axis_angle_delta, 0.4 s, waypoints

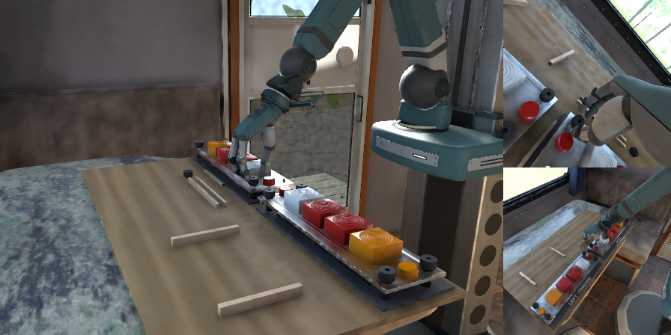R 553 53 392, 0 0 -100, 100 8 0, 24, tips 15 26 125, 24 65 126, 6 64 125. Base. Camera 941 862 681, -41 -86 -30, -90 43 0

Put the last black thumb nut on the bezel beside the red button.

position: 1.7 -4.6 3.7; rotation: 0.01 0.00 -1.00 5.1; gripper: 3.3; thumb: 0.1 -0.3 -0.1; index: 0.0 0.5 0.0; middle: 0.0 0.6 0.0
base: 0.0 0.0 0.0
